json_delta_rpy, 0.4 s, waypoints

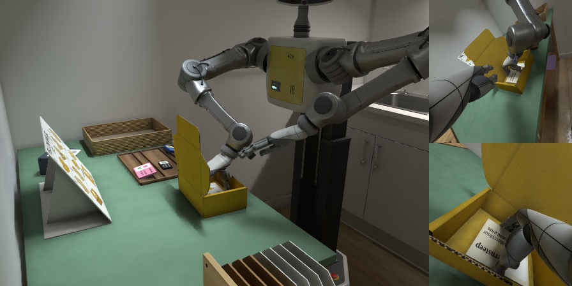R 535 147 817, 3 0 -100, 100 -7 3, 103, tips 9 -9 133, 25 111 135, 6 110 135, -11 111 131. L 422 346 977, 8 -6 -99, -70 71 -10, 40, tips 30 -104 101, 29 -155 105, 5 -166 110, -19 -156 105. Base. Camera 1070 1127 1396, -46 -83 -33, -88 48 0

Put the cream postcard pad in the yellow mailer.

{"right": {"position": {"x": -0.4, "y": 0.0, "z": -0.3}, "rotation": {"roll": -0.1, "pitch": -0.2, "yaw": 0.0}, "thumb": {"thumb_x": 0.0, "thumb_y": -0.9, "thumb_z": -0.1}, "index": {"index_x": -0.2, "index_y": 4.1, "index_z": -2.8}, "middle": {"middle_x": 0.0, "middle_y": 1.9, "middle_z": 0.0}, "ring": {"ring_x": 0.0, "ring_y": 2.6, "ring_z": 0.0}}, "left": {"position": {"x": -0.2, "y": -0.4, "z": 0.1}, "rotation": {"roll": 0.1, "pitch": 0.0, "yaw": 0.0}, "grip": 0.38, "thumb": {"thumb_x": 0.0, "thumb_y": -0.3, "thumb_z": 0.2}, "index": {"index_x": -0.2, "index_y": 0.2, "index_z": 0.3}, "middle": {"middle_x": 0.0, "middle_y": 0.1, "middle_z": 0.5}}, "base": {"forward": 0.2, "left": -0.5, "turn_left": 0.0}}
